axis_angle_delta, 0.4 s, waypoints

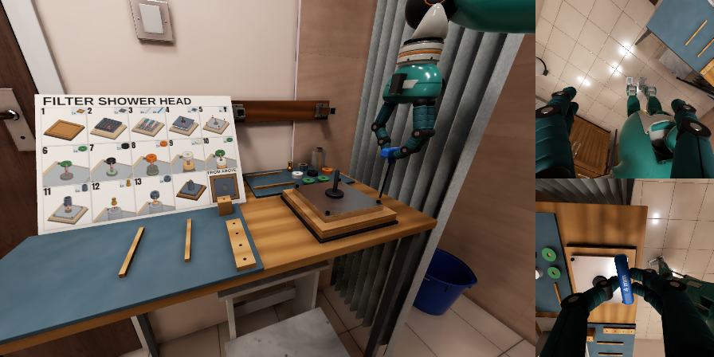R 202 -525 162, 1 1 -100, -89 46 -1, 10, tips 0 -13 145, 12 13 146, -12 15 146. L 342 184 389, 0 0 -100, 0 -100 0, 126, tips 0 75 145, 12 -74 147, -12 -74 147. Base. Head -52 22. Camera 165 -73 251, 58 -73 -37, -78 -62 0

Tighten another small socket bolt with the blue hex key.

right position: 0.1 0.0 0.0; rotation: 0.00 -0.05 1.00 6.5; gripper: 0.0; thumb: 0.0 1.9 -0.9; index: 0.0 -1.2 -0.5; middle: 0.0 -1.9 -0.8
left position: 0.0 0.0 0.0
base: 0.0 0.0 0.0
